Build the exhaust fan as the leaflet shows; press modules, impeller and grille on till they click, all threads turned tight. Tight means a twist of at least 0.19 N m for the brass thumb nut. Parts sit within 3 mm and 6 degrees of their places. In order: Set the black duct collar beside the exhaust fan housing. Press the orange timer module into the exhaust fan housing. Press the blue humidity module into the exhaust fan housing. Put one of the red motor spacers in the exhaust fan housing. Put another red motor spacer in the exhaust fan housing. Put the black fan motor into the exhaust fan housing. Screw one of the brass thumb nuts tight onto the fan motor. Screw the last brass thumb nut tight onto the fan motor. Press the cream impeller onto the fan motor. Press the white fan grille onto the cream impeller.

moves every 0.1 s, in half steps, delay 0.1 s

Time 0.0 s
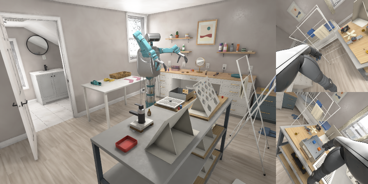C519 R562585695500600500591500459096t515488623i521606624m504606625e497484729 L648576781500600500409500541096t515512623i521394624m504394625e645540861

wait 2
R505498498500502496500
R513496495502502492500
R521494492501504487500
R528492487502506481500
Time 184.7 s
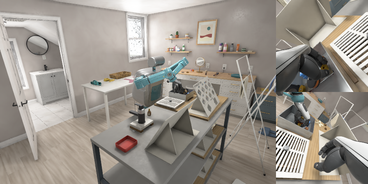C519 R587619592500600500592500539027t515526625i521568626m505568626e499595589 L609648655499600499425501566016t515471624i523442625m504438625e636567719

hold
L500504500
L500508500
L500508500
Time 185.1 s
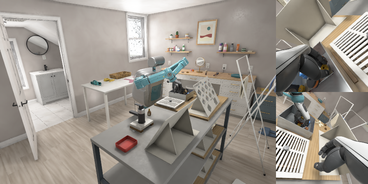C519 R587619592500600500592500539027t515526625i521568626m505568626e499595589 L609649655500600498425501566016t515471624i523442625m504438625e636568718

L500508500
hold
hold
Rt500498500i500502500m500501500 Lt503486496i498510496m500503499
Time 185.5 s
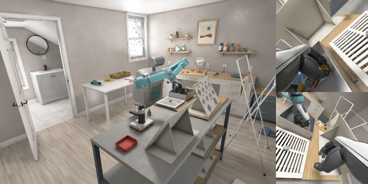C519 R587619592500600500592500539028t515526625i521568626m505568626e499595589 L609650655500600498425501566016t514472624i522442625m504438625e636568718

R501500501500498500500m500502500 L501500499t501495499i499503499m500501500
R505500512500488500500i500502500 Lt500501500i500499500m500499500
R510500526500476500500 L501498501t500501500i501499500m500498500
R516502547500458500500 L501488501t500501500i501498500m500498500
R521502565500442500500 L501474501t500502500i500498500m500497500
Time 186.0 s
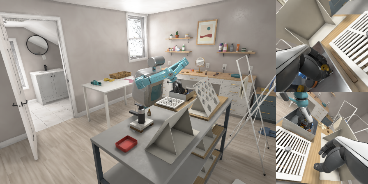C519 R588619598500600500584500555031t515524625i521570626m504570626e504595589 L609649655500600499425501566021t514474624i523440625m504437625e636568719

R525504575500432500500e568498509 L507450505499504499500t500505500i500493500m500494500e497470535
R528504578500430500500 L519430512500508500500t501506500i499489500m500492500
R526506579500430500500 L544420530500518500500t501503500
R526508579500428500500 L569422545500528500500i499494500
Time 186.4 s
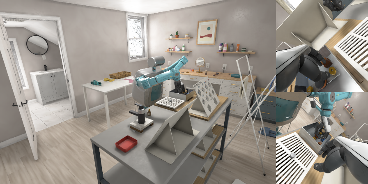C519 R594620613500600500547500588031t515524625i521570626m504570626e519596591 L613636658500600498429501571034t515479624i522431625m504429625e638563731

R528510580500428500500 L589436559500538500500i499498500
R529512579500428500500e590498542 L599450567503542500500e540552653
R528516578499430501500 L605464570501544499500e528566643
R526520579499430501500 L606472571501546499500e517576625
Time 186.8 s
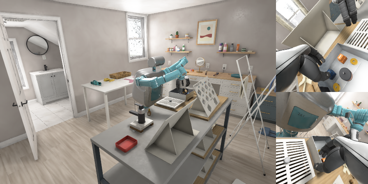C519 R600623630500600500496500600031t515524625i521570626m504570626e538596599 L633625671499600499452501588035t515478624i521429625m504428625e647573762

R526526579500430500500 L607478573501546499500e507574605
R526532579500428500500e582502571 L607482573501546499500m501500500e499566579
R526542576500430500500e575500575 L609486571501548499500e499556558
R525554572500434500500e566502578 L609490574501548499500e497542535
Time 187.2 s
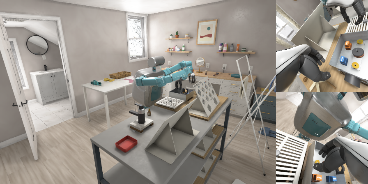C519 R606629646500600500447500585031t515524625i521570626m504570626e556597614 L656620686499600499484501599035t515478624i521429625m504428625e648587780

R519562556500448500500e548504562 L607494573502546496500
R513562537500466500500e527502541 L603494568502546496500
R506552519500482500500e515506522 L589496559500540497500
R504536507 L574498549501532499500
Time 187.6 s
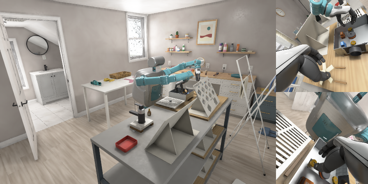C519 R609642655499600500426500567031t515524625i521570626m504570626e563598623 L678619700499600499515501599035t515478624i521429625m504428625e649591781

R500518503 L554500535503524497500
L533500521503516497500
L515500511501508499500
R500500500
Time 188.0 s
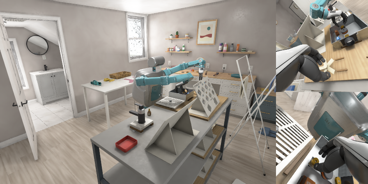C519 R609644656500600500425500567031t515524625i521570626m504570626e563599623 L686619705500600500528500596035t515478624i521429625m504428625e650591778

hold
hold
R501514499500498500500i500499500m500499500
R501526499
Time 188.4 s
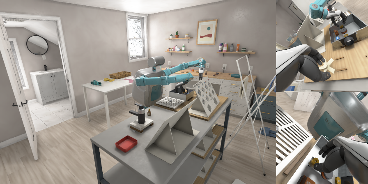C519 R609645655500600500425500566031t515524625i521570626m504570626e563599623 L686619705500600500528500596035t515478624i521429625m504428625e650591778

R501530499
R500526500
R496516504 L500500500
R488504505
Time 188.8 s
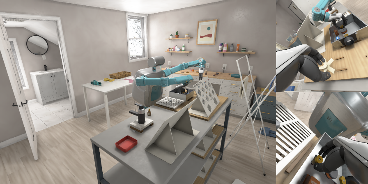C519 R609650656499600500425500566030t515524625i521569626m504569626e563603623 L686619705500600500528500596035t515478624i521429625m504428625e650591778

R477500499
R468500494t500501500
R464500503m500500499e477492469
R468500518t501505499
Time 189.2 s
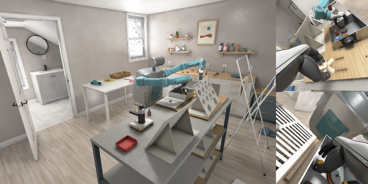C519 R603650656500600500425500566034t515520625i521569626m505569626e559602617 L686619705500600500528500596035t515478624i521429625m504428625e650591778

R484500533t500507499
R503500538t499507498
R521500535t496507499
R534500523t492502499
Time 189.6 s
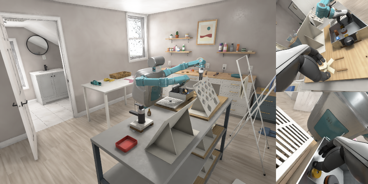C519 R602650662499600500425500566023t521530623i521569626m505569625e561602619 L685619705500600500528500596035t515478624i521429625m504428625e650591778

R540502499t491497500
R535502479t493493501
R518502467t496490502
R500502462t500489502
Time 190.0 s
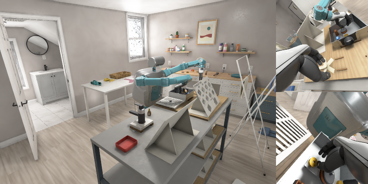C519 R608650660499600500425499566024t509530623i521569626m505569625e564603624 L686619706500600500528500596035t515478624i521429625m504428625e650591778

R482502465499500499500t503490502e481492471
R468502477t507494502
R465500497t509499501
R470500517t508504500
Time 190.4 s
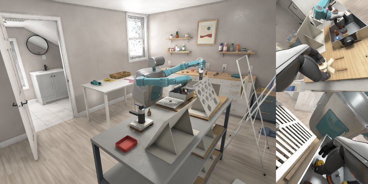C519 R603650656500600500425501566039t512515625i521569626m505569625e559602617 L686619705500600500528500596035t515478624i521429625m504428625e650591778

R483500532t505507500
R500500538t502510499
R520500533t497510499
R536500524t494509499
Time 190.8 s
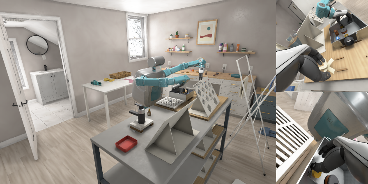C519 R602650661500600499425500566029t528525624i521569626m505569625e560602618 L685619705500600500528500596035t515478624i521429625m504428625e650591777

R541500506t491503500
R537504485t489494501
R521506464t488489502e504498507
R503504456t491483503e492494488
